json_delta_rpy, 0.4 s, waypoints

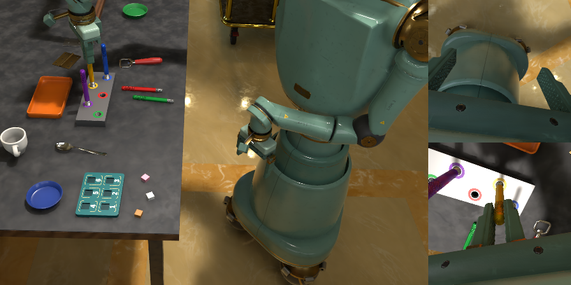R 573 -450 928, 0 0 -100, -14 -99 0, 13. L 284 -23 665, 0 0 -100, 0 -100 0, 110. Camera 1046 564 1712, -49 -50 -72, -76 65 7

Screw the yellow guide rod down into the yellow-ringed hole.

{"right": {"position": {"x": -0.5, "y": -0.1, "z": -0.7}, "rotation": {"roll": 0.0, "pitch": 0.0, "yaw": -53.9}, "grip": 0.00}, "left": {"position": {"x": -0.1, "y": 0.1, "z": -0.1}}}
